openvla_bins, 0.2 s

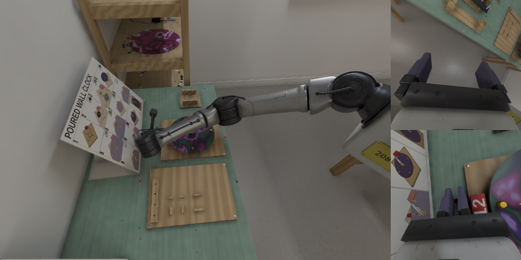R -179 7 799, -9 -25 96, 100 -7 7, 11. L 403 382 191, -59 48 65, -31 -88 37, 94. Base. Camera 659, 1 -62 -79

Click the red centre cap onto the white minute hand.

133 117 113 128 122 121 0 128 128 128 128 128 128 255 128 128 128
